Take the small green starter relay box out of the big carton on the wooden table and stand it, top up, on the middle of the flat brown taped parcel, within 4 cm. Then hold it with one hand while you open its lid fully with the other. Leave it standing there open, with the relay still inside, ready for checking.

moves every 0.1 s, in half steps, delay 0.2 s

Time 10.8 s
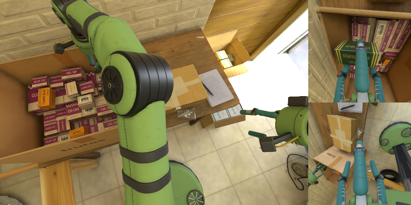C570 R575605274476590536580539454065e644560214 L453618335497599510573509433056e496550274

R492548531534498533500 L603450484500492500500e574460468
R487546534534496533500 L613472486498492500500e582470470
R480542537532490533500 L615490486498492500500
R474538540530486533500 L617498489
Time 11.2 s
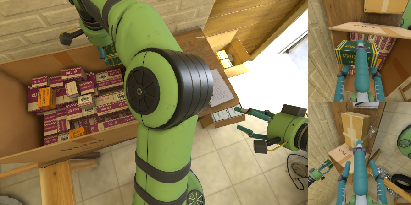C570 R574613280460574554570563465065e653572210 L468606332496599511575510435056e506541269

R465530540528482532500 L619500487500494498500
R457526542526478534500 L619500487500494500500
R446520544524474533500e480554520 L619500487500492500500e574502466
R436518546522472533500e467540534 L619500487498492500500
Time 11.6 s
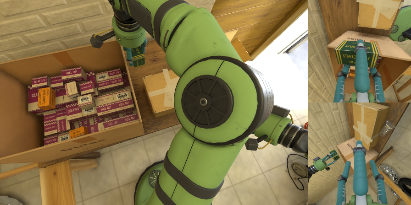C570 R569620286442555561558580483065e657587208 L488605330496599510578509438056e521539264

R429520549522480535500e458556536 L617502487498492498500
R425526548523488539500 L615508486498492498500
R434538542520502541500 L611524488500492498500
R446546534518514540500e447582518 L608542489500494500500e558526477
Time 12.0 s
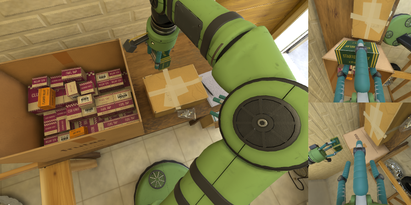C570 R558623294424533556541591502065e652596212 L509605327496599509581509442056e534540257

R462552527517522538500e456548518 L592564490500494500500e540522486
R473554521515528536500 L571584492e526520495
R481556514514530533500 L546602495e517524506
R485556511512534533500e446596483 L527612497e515534515
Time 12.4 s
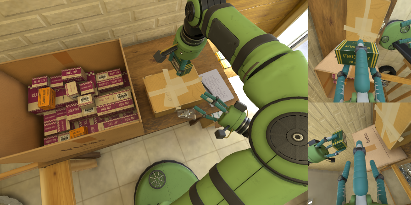C570 R549631299424508564519598511065e643611216 L527613325495599509583509445056e544544253

R492556511512534531500 L513616498e512542523
R496556509512534533500 L504616499e509548528
R498554508514534531500 L500616500e504550529
R499554504514534531500 L498616500e502552531
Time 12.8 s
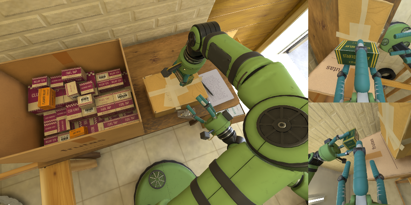C570 R546642302440486579500599517065e631629213 L532635325495599509584509446056e547551257

R500542502509526524500 L498590500
L500550500
hold
R500500498
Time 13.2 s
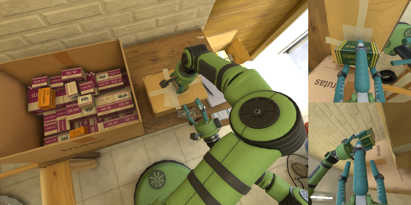C570 R546649302456473586489596524065e621638211 L532651325495599509584509446056e548558261

hold
hold
L496518501500502500500
L494542501
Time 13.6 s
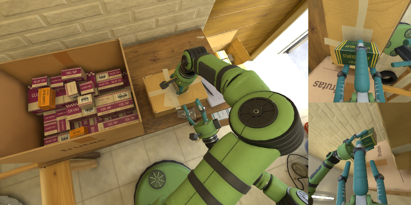C570 R546650302457473586488596524065e620639210 L532652325495599509584509446056e548559261

L494552501
L496542501
L500524502
L500510500500500500534
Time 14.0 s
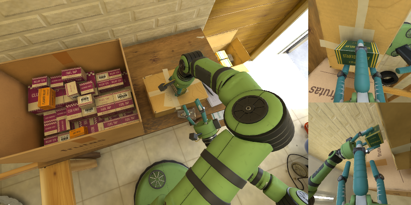C570 R546650302457473586488596524065e620639210 L531659325495599509583509445056e547562263

hold
hold
hold
hold
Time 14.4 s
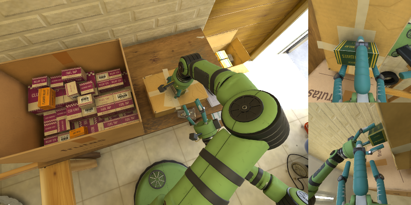C570 R546650302457473586488596524065e620639210 L531661325495599509583509445091e547564264

L500472498495500503500
L500434498490500508500
L502416492483500515500
L500428482474498519500
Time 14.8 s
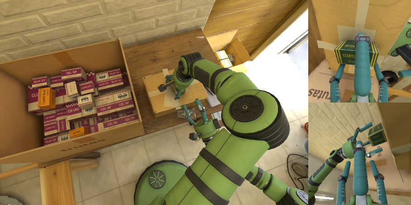C570 R546650302457473586488596524065e620639210 L531657325494600507583509445091e548563263

R494506511 L499454473467496524500
R483518525 L498476469464496527500
R474528540 L497488467462496529500
R469530543 L497494465462498529500
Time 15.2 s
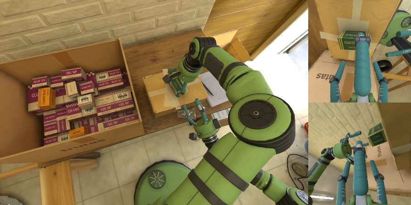C570 R546650303457473586488596524065e619639211 L531647322483598493583510444091e549563262

R475522532 L497494473471498523500
R486512518 L499496484483498513500
R497504505500500500500
hold
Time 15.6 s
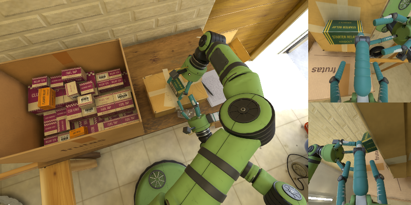C570 R541655310457473586488596525065e609638215 L531645317468591473582512443091e549571265

hold
R491500513
R483500525 L500502500
R479498533
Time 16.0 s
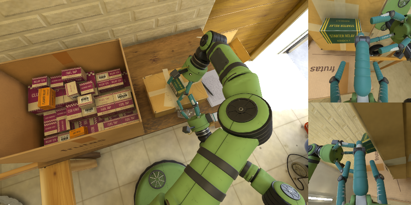C570 R541655310457472586488596525065e608638215 L531645316467590471582512444091e548572266

R481500533500500500491 L500502498
R489498522
R496498511500500500481 L501502494e500492498
L504512482
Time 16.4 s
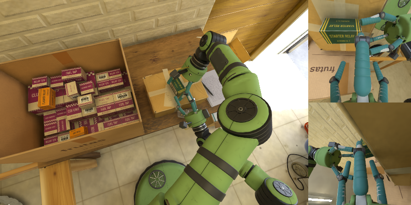C570 R538655315457472586488596525057e601636218 L531645316467590471582512444091e548572266

R500500500 L504524468
L498534467
L492538478
L486530497
